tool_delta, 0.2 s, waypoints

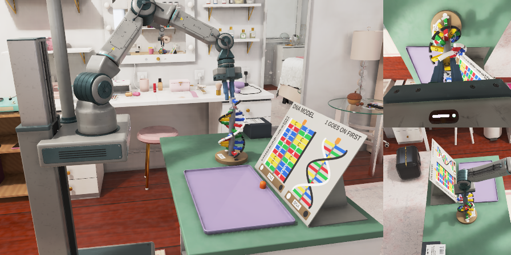R 152 304 1371, 8 95 -29, 96 0 28, 13. Base. Camera 1319, -1 30 95, 100 2 0

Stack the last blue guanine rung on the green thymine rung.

R504500513500500500487 B500500500
